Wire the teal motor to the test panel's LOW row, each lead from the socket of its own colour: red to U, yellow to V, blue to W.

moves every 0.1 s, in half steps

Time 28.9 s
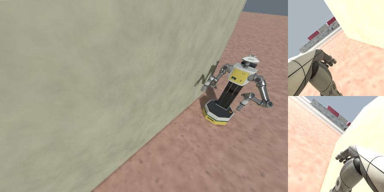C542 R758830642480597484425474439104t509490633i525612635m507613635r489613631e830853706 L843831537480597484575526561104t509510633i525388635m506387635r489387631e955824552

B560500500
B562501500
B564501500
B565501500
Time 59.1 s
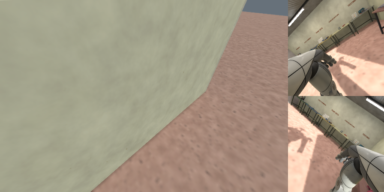C542 R176830586514597521553474581104t509490633i525612635m507613635r489613631e128853505 L064831660514597521447526419104t509510633i525388635m506387635r489387631e000824616

B550518490
B547517490
B544516490
B541515491
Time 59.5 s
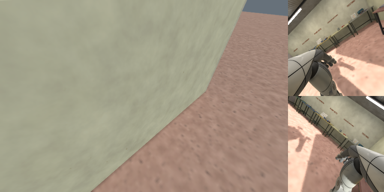C542 R183831602515597521556474579104t509490633i525612635m507613635r489613631e132853523 L073831680515597521444526421104t509510633i525388635m506387635r489387631e000824638

B538514492
B534512493
B531511494
B527510494
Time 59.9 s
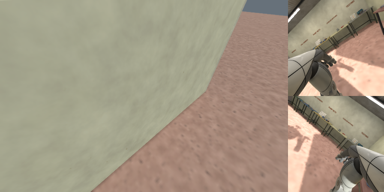C542 R189831615515597521557474578104t509490633i525612635m507613635r489613631e136853536 L080831695515597520443526422104t509510633i525388635m506387635r489387631e000824655

B523509495
B519507496
B516505497
B512504497
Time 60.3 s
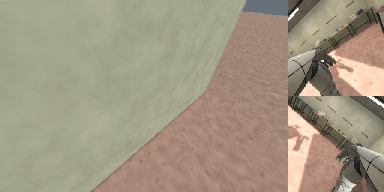C542 R192830621516597520558474577104t509490633i525612635m507613635r489613631e139853544 L085831703516597520442526423104t509510633i525388635m506387635r489387631e000824664

B508503498
hold
B502500500
B504500500
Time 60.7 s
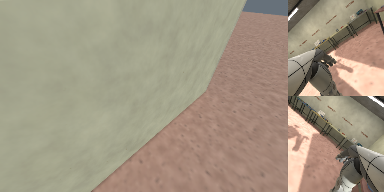C542 R193830623516597520559474577104t509490633i525612635m507613635r489613631e140853546 L086831705516597520441526423104t509510633i525388635m506387635r489387631e000824667

B508500499
B512501498
B517501497
B521500497
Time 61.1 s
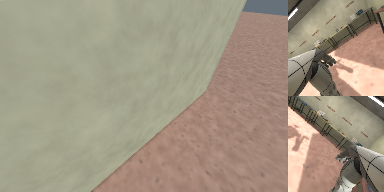C542 R196831625516597520559474577104t509490633i525612635m507613635r489613631e142853549 L089831708516597520441526423104t509510633i525388635m506387635r489387631e000824671

B524500497
B527500496
B531501495
B535501495
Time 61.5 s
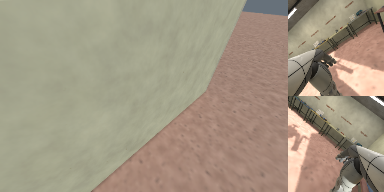C542 R203830632516597520560474576104t509490633i525612635m507613635r489613631e149853557 L097830715516597520440526424104t509510633i525388635m506387635r489387631e000824681

B539501495
B542501494
B545501494
B548501493
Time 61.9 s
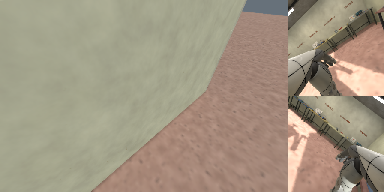C542 R214831643516597520561474575104t509490633i525612635m507613635r489613631e159853569 L109831728516597520439526425104t509510633i525388635m506387635r489387631e006824696

B551500493
B554500492
B557501492
B559501492
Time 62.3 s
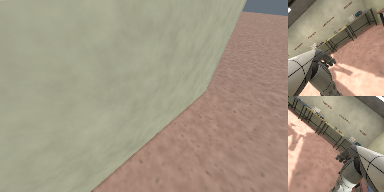C542 R230830659517597520563474573104t509490633i525612635m507613635r489613631e172853585 L128830746517597520437526427104t509510633i525388635m506387635r489387631e022824714

B561501492
B563501491
B565501490
B566501490
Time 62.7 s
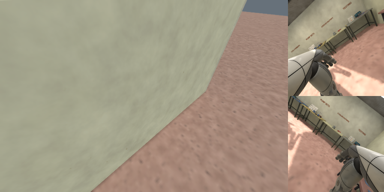C542 R248830675517597519565474572104t509490633i525612635m507613635r489613631e189853602 L148831765517597519435526428104t509510633i525388635m506387635r489387631e042824736

B567501491
B568501491
B570501490
B571501490
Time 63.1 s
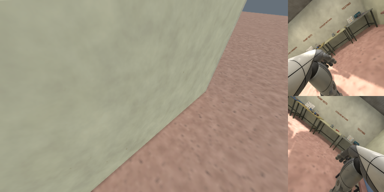C542 R266830690518597519566474570104t509490633i525612635m507613635r489613631e207853621 L167831783518597519434526430104t509510633i525388635m506387635r489387631e064824759

B570501490
B570501490
B571501490
B571501490
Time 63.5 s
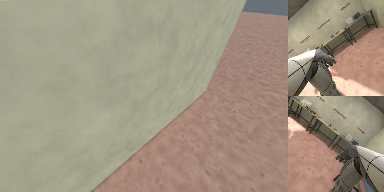C542 R290830710518597518569474568104t509490633i525612635m507613635r489613631e226853640 L194830805518597518431526432104t509510633i525388635m506387635r489387631e087824782

B570501490
B569501490
B569501490
B567501490
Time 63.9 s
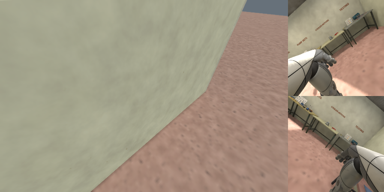C542 R312831726519597517570474566104t509490633i525612635m507613635r489613631e246853659 L219831824519597517430526434104t509510633i525388635m506387635r489387631e111824804

B566501491
B564501491
B562501491
B560501491
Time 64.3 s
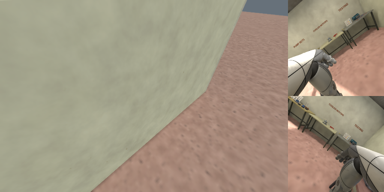C542 R332831741519597517572474564104t509490633i525612635m507613635r489613631e264853675 L242831841519597517428526436104t509510633i525388635m506387635r489387631e133824824

B559501492
B556500492
B553500493
B550501493
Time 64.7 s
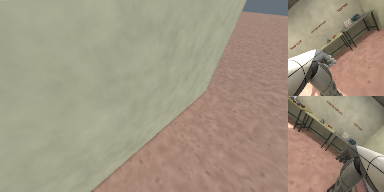C542 R350831753520597516574474563104t509490633i525612635m507613635r489613631e281853689 L263831856519597516426525437104t509510633i525388635m506387635r489387631e154824841

B547501493
B545501493
B541501494
B538501495
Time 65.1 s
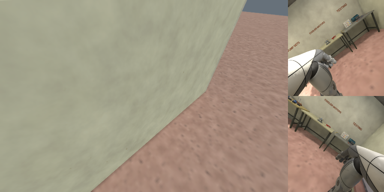C542 R365831763520597516575474561104t509490633i525612635m507613635r489613631e294853700 L279831867520597516425526439104t509510633i525388635m506387635r489387631e170824854

B534500496
B530500496
B527501496
B523501496
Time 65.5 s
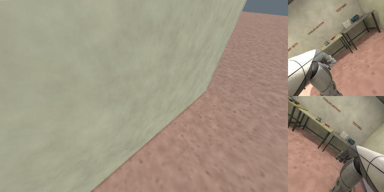C542 R375831769520597516576474560104t509490633i525612635m506613635r489613631e304853707 L291831874520597516424526440104t509510633i525388635m506387635r489387631e181824863

B519500497
B515500498
B512500499
B507500499
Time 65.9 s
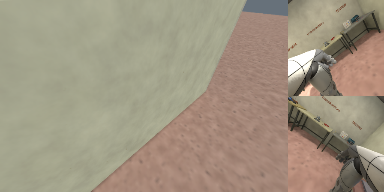C542 R381831772520597516576474560104t509490633i525612635m507613635r489613631e309853711 L297831878520597516424526440104t509510633i525388635m506387635r489387631e187824867

B503500499
B502501500
B505500500
B509500499
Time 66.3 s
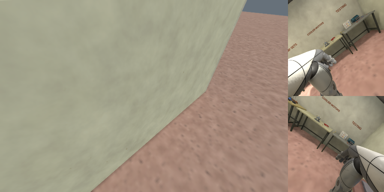C542 R381830773520597516576474560104t509490633i525612635m507613635r489613631e310853712 L298830879520597516424526440104t509510633i525388635m506387635r489387631e189824868

B513500498
B517501497
B521500497
B525500496
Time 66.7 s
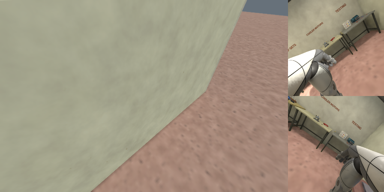C542 R387830776520597516576474559104t509490633i525612635m507613635r489613631e315853715 L304831883520597516424526441104t509510633i525388635m506387635r489387631e195824873

B528501496
B532501495
B536501495
B539500495
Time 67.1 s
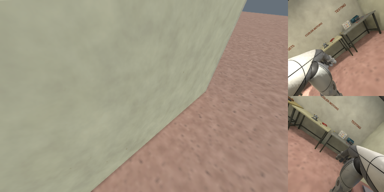C542 R397830782521597515577474558104t509490633i525612635m507613635r489613631e325853722 L316830890521597515423526442104t509510633i525388635m506387635r489387631e207824882

B542501494
B546501493
B549501493
B551500493
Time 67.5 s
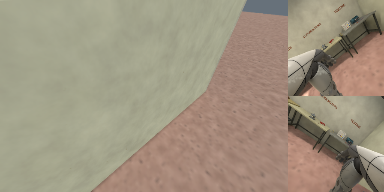C542 R410830790521597515578474557104t509490633i525612635m507613635r489613631e339853732 L331830899521597515422526443104t509510633i525388635m506387635r489387631e224824894

B554501492
B557501492
B559501492
B561501491
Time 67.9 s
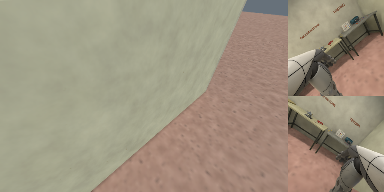C542 R432830801521597515580474555104t509490633i525612635m507613635r489613631e357853745 L355831912521597515420526445104t509510633i525388635m506387635r489387631e245824908

B563501491
B565501491
B566500491
B568501490
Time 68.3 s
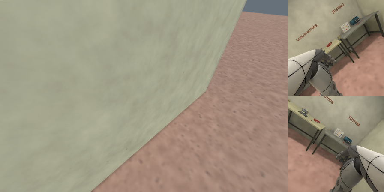C542 R451830811522597514581474553104t509490633i525612635m507613635r489613631e378853758 L377831924521597514419526447104t509510633i525388635m506387635r489387631e270824924

B569501490
B570501489
B570501490
B571501490
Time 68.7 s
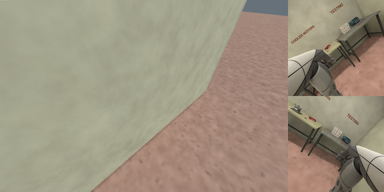C542 R479831824522597513583474550104t509490633i525612635m507613635r489613631e400853771 L408831939522597513417526450104t509510633i525388635m506387635r489387631e298824941

B571501490
B571501489
B570501490
B570501490
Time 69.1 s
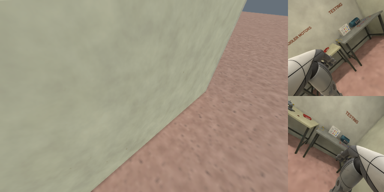C542 R504831835522597513584474548104t509490633i525612635m507613635r489613631e424853785 L437831952522597513416526452104t509510633i525388635m506387635r489387631e327824958

B569501490
B569501490
B567500491
B566500491
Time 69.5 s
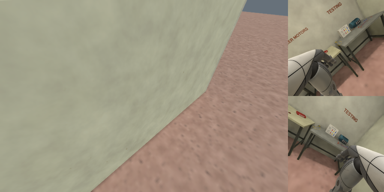C542 R529831845523597512585474545104t509490633i525612635m507613635r489613631e447853797 L465831964523597512415526454104t509510633i525388635m506387635r489387631e355824972

B564501490
B562501491
B560501491
B558501492
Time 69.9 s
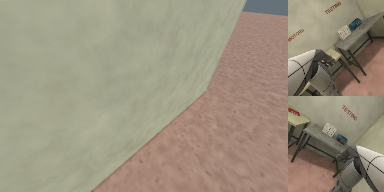C542 R551831853523597511586474543104t509490633i525612635m507613635r489613631e469853807 L491831974523597511414526457104t509510633i525388635m506387635r489387631e381824985

B556501492
B553501492
B550501493
B547501493
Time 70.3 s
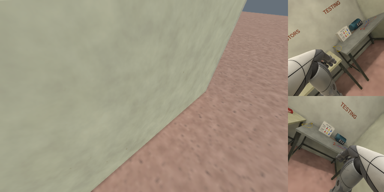C542 R571831860523597511587474541104t509490633i525612635m506613635r489613631e488853816 L513831982523597511413525459104t509510633i525388635m506387635r489387631e404824996

B545500494
B541500494
B538501495
B534501495
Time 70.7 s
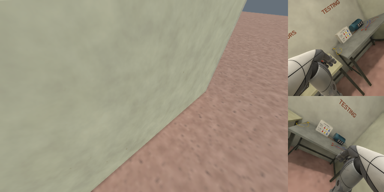C542 R585831865523597510588474540104t509490633i525612635m507613635r489613631e503853823 L529831987523597511412526460104t509510633i525388635m506387635r489387631e422824999

B531501495
B527500496
B523500497
B519500497
